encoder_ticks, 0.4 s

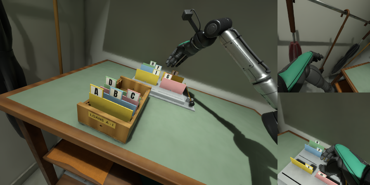R joints 138 77 -81 90 73 -80 57, 643 -469 153, 28 23 -93, 76 -65 7, 14, tips 15 32 125, 21 61 126, 4 61 125, -12 62 122, -28 64 109. L joints 118 112 -20 127 116 -89 89, 365 320 294, 51 -58 -63, -75 -67 1, 96, tips 15 12 123, 21 -106 124, 4 -106 125, -13 -107 122, -28 -104 102. Torso joints 39. Base. Head -33 9. Camera 283 -50 258, 68 -54 -50, -49 -84 24
3621,2927,1128,3071,2884,1134,2700,14,15,32,125,21,61,126,4,61,125,-12,62,122,-28,64,109,3394,3317,1819,3492,3371,1039,3065,96,15,12,123,21,-106,124,4,-106,125,-13,-107,122,-28,-104,102,39,0,0,2048,1673,2145

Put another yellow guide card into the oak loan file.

3588,2903,1127,2865,2918,1224,2526,14,15,32,125,21,62,126,4,61,126,-12,62,122,-28,64,109,3399,3321,1809,3496,3372,1044,3063,96,15,12,123,21,-106,124,4,-106,125,-13,-107,122,-28,-104,102,40,0,0,2048,1675,2145
